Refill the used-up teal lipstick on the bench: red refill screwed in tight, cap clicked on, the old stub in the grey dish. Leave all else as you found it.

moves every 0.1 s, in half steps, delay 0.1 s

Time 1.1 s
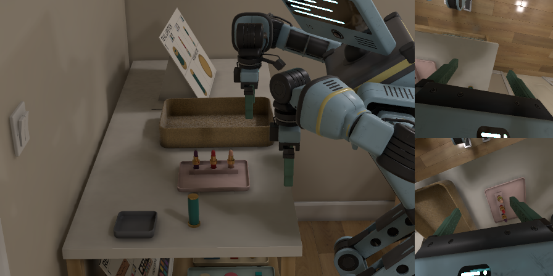C525 R520687705500600500489500401110e536651778 L537689610500600500489500401110e589652555

hold
B499501496
B498504486
B497508472
B495512458
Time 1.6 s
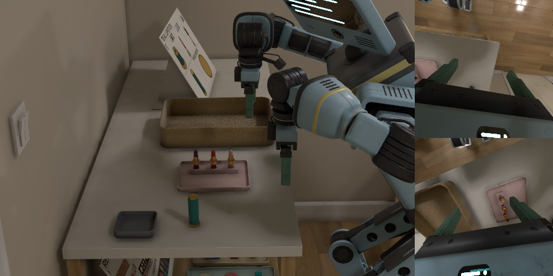C525 R521687707500600500486500401110e538651779 L536689611500600500487500401110e587652555

B493516446
B492518437
B492520431
B492521428
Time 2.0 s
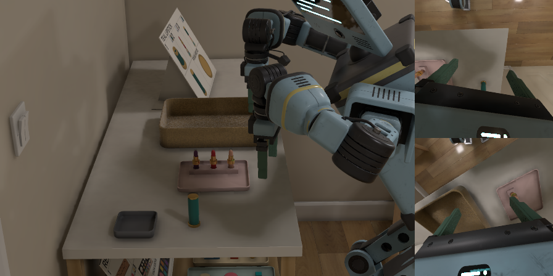C525 R526687718500600500469500405110e554651785 L525689621500600500470500405110e568651557

B492522427
B492521429
B492519434
B493516442
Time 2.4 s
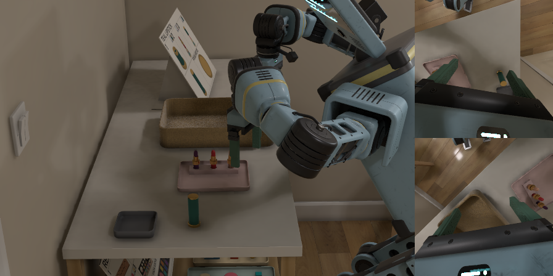C525 R536687730500600500449500414110e577651790 L513689635500600500450500414110e541651563

B495513453
B496510465
B497506478
hold
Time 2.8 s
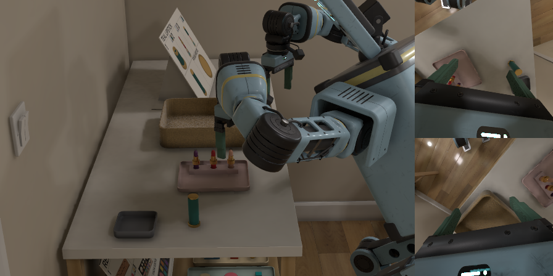C525 R542687736500600500439500421110e594651790 L507689645500600500439500421110e524651571

hold
hold
hold
hold
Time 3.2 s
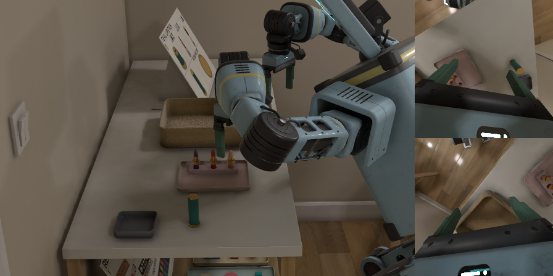C525 R543687736500600500438500422110e595651790 L507689646500600501438500421110e522651572

hold
hold
R498506484488510499460 L481506486500496500460
R494510467476518499460 L461510469500494500460
R490512461472520499460 L452514462500492500460
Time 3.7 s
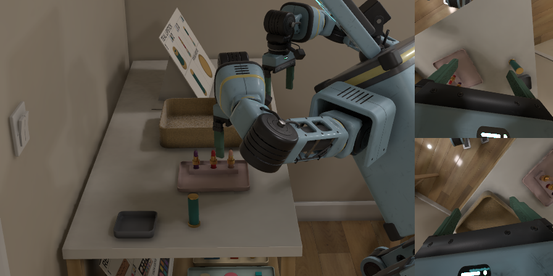C525 R543688735500600496436497423105e595652790 L506689645500600501439500421106e522654572

R492512465472520499470 L454514465498492500468
R495508475480516500500 L467510474
R498504486488508499500 L481504486498498500500
R499502490494504499500 L489502491
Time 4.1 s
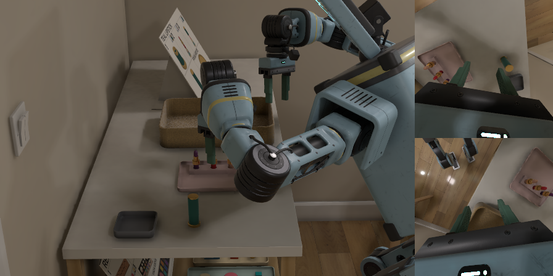C525 R541690728499598478426485435060e595657791 L497692638500600501443501418060e519670572

R499502492494504499500 L489504491500498502500
R499502492494506499500 L489504491
R497502494494506501500 L491504491500498500500e505498494
R499502492494504501500 L491502491
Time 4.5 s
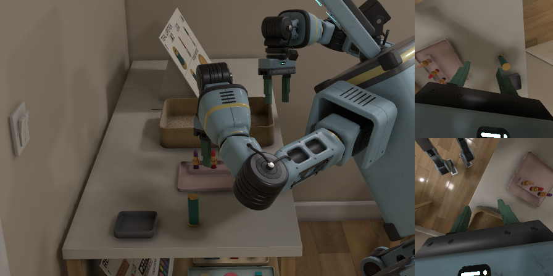C525 R541691726499596473423482439060e595659792 L494693636500600501444500417060e518674572

R499504492494504499500 L489504493498498500500
R497504492492506499500 L487504492500498500500
R496504485488508499500 L479506486500496500500
R496506479484512500500 L472510477500494500500
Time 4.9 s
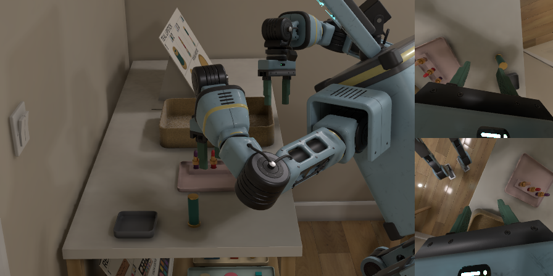C525 R540691724497595468421479443060e595660792 L492693634500600500445500417060e519674571

R495506475482514500500 L469512474
R491506471478516500500 L463516472500494500500
R490508465472520499500 L459522467498492500500
R490510465470522499500e505524509 L467534472498492500500e513502487
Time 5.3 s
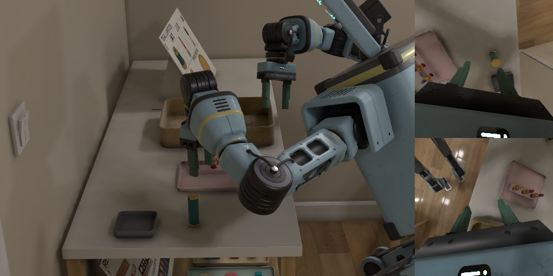C525 R539693719494590456415472455060e596665794 L485696629500600501448501414060e521676570

R490510465472522499500e509534511 L478538481500494502500e515500488
R492508465472522499500 L485530488500496502500
R490508465470522499500
R488506464470522499500
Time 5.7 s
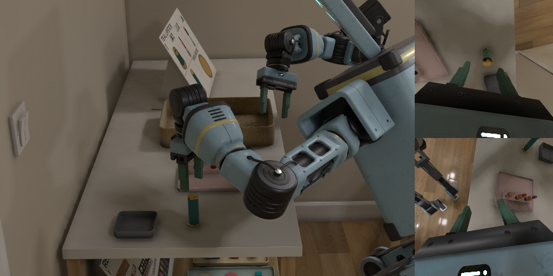C525 R537695711486578439409466476060e597673796 L480702624500600500452500412060e523678568

R490508465472520501500
R490508467472522501500
R490508467472522499500
R488508466472522499500
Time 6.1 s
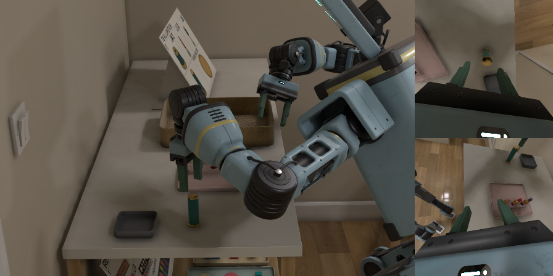C525 R534696703475564427407463499060e599682797 L479703624500600500452500412060e523677568

R489506469472520499500
R494504481482512500500
hold
hold
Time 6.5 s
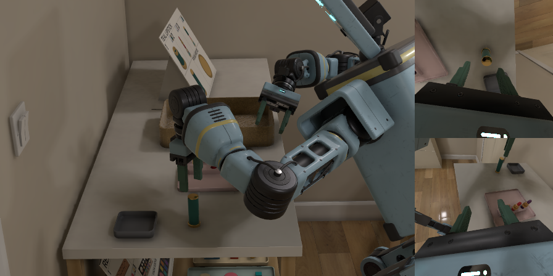C525 R532698697466550420408466518060e601689797 L479703624500600500452500412060e523677568

R500500500500500500500 L503520494500500500488
L506542487
L503554488
L501556494
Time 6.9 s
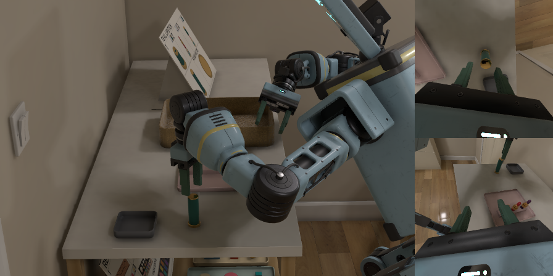C525 R532698697465550420408466519060e601690797 L480707623500600500452500412048e525680567

L502548498
L502534500
L500518500
hold
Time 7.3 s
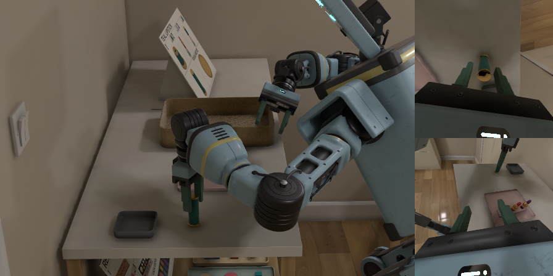C525 R532698697465550420408466519060e601690797 L480717622500600500452500412048e528683565

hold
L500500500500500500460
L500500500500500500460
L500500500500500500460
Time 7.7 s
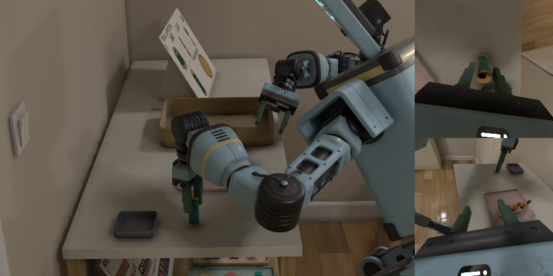C525 R532698697465550420408466519060e601690797 L480718622500600500452500412034e528684565

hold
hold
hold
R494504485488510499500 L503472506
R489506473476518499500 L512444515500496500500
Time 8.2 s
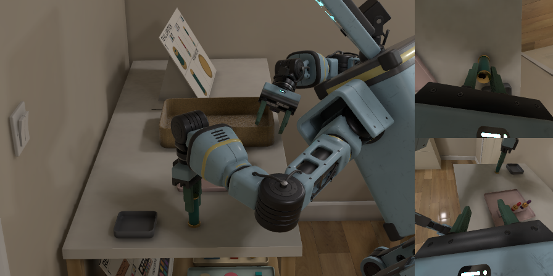C525 R532698697464549420408466520060e601690797 L480717622500600500453500412026e528684565

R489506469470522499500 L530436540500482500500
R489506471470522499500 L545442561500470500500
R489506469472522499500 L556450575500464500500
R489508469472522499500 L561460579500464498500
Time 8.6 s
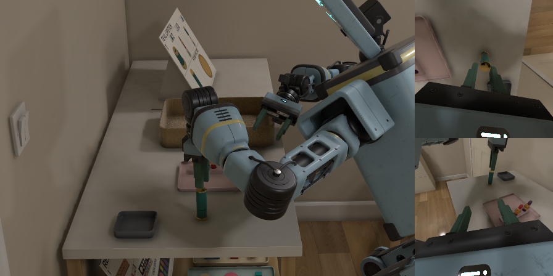C525 R529699690452532418413474541060e601698795 L488704632499600500467500406028e523678568

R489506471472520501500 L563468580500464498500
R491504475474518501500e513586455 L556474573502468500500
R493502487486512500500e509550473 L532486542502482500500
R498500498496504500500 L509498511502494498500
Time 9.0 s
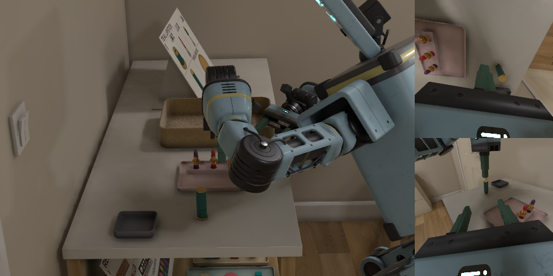C525 R528701684442518421419483556060e603714787 L499698647499600499489499401000e515665575

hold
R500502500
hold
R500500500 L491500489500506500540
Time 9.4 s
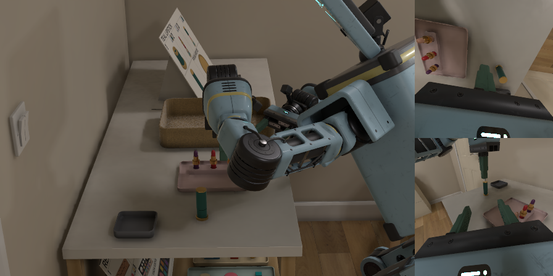C525 R527701684440516422420484558060e603716786 L500698648500600500492500400000e515665576

L475502469500520500540
L463502456500530500540
L459504449500534500536
L457506449498534500500
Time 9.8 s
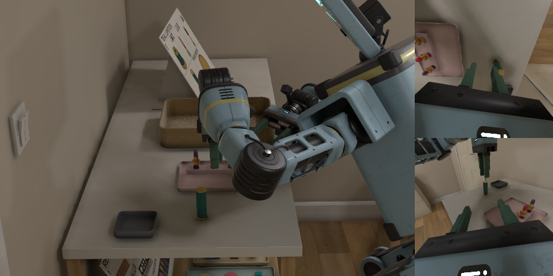C525 R527701684440516422420484558060e603716786 L494698641500600501476501403041e517669573

L457510449498534500500
L465520458500534500500
L477534469500530500500
L488532483498522502500
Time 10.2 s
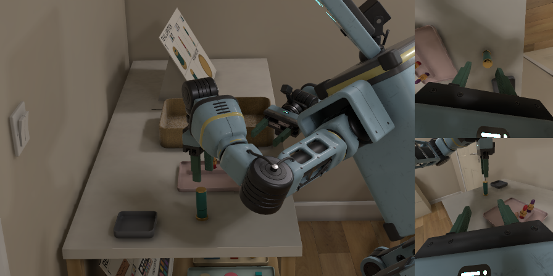C525 R527701684440516422420484558060e603716786 L486701631500600501452501412055e521675569

hold
L498502500500502500500
hold
L500500500
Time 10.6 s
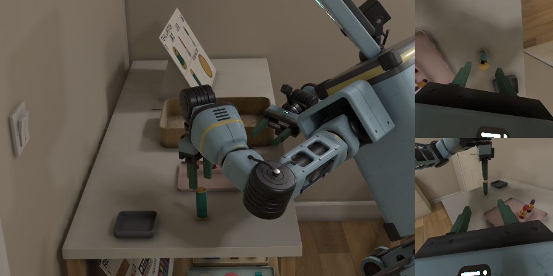C525 R527701684440516422420484558060e603716786 L485705630500600500446500416055e522678568

hold
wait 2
L500518502500500500493
L500538504
L500546502
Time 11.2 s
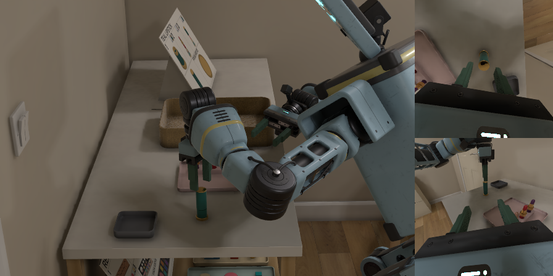C525 R527701684440516422420484558060e603716786 L485707630500600500446500416048e523678568

L500546500
L502540498
L500528498
L500514500
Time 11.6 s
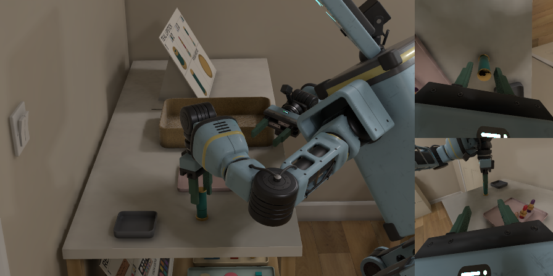C525 R527701684440516422420484558060e603716786 L485716630500600500446500416048e524681567

hold
hold
L500500500500500500460
L500500500500500500460
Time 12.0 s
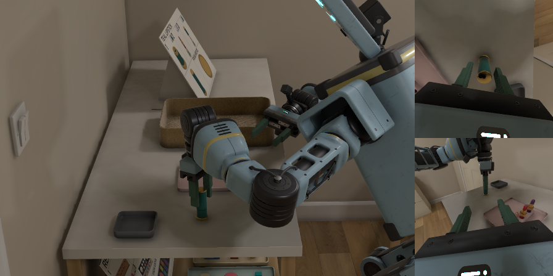C525 R527701684440516422420484558060e603716786 L485718630500600500446500416048e525682567

L500500500500500500460
hold
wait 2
L500492500
L500484500
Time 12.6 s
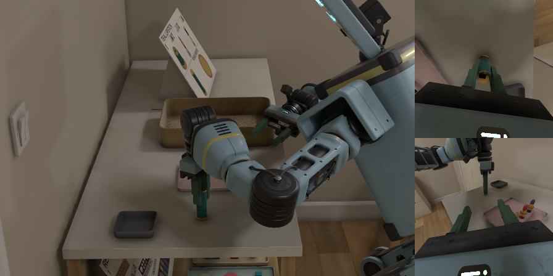C525 R527701684440516422420484558060e603716786 L485718630500600500446500416026e525682567

L500482500
L498480502
L498466502
L500456500
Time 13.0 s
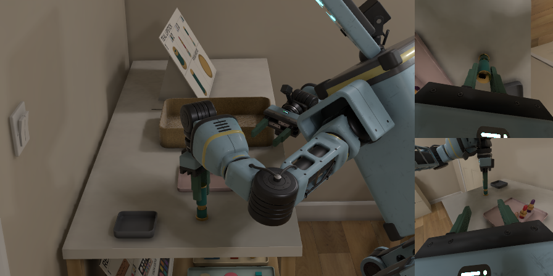C525 R527701684440516422420484558060e603716786 L485714630500600500446500416026e524681567

L502468500
hold
hold
hold
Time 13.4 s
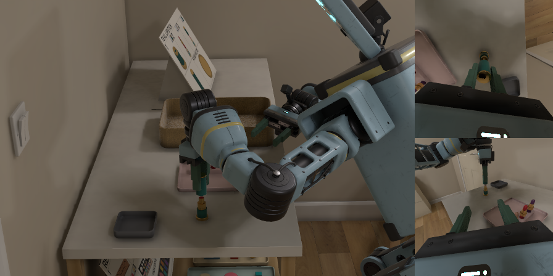C525 R527701684440516422420484558060e603716786 L485707630500600500446500416026e523679568

hold
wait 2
L510500519500506500500
L523500543500514500500
L535502562500520500500
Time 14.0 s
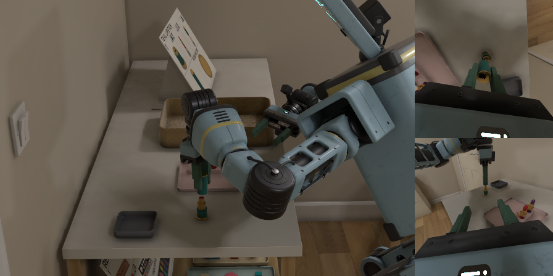C525 R527701684440516422420484558060e603716786 L487708633500600500443500418026e522678569

L542510571500524500500
L541532567502526500500
L532556552502526498500
L519564528502524498500
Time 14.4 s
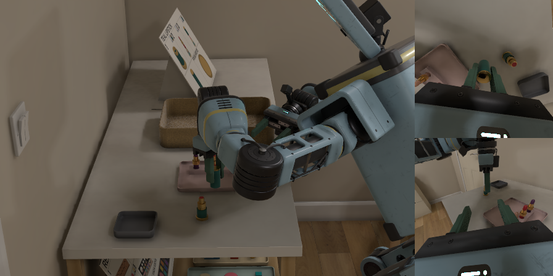C525 R527701684440516422420484558060e603716786 L495712647500600500429499429026e517669574

L507562511502518500500
L502548502502510500500
L500532500
L498516500
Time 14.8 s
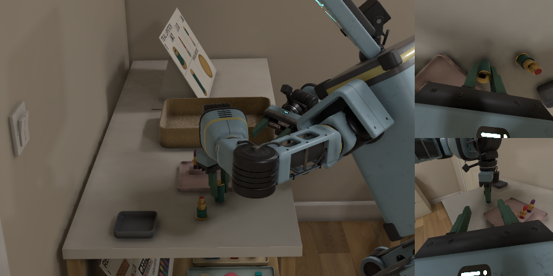C525 R527701684440516422420484558060e603716786 L497724650500600500422500438026e515669575

L498508500500500500520
hold
hold
hold
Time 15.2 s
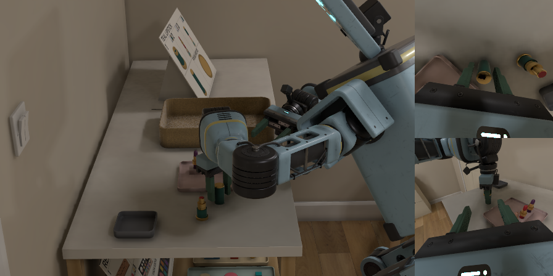C525 R527701684440516422420484558060e603716786 L496726650500600500422500438046e515670575

hold
hold
L500468500500496500496
L498438496500490500500
L485424476500482500500
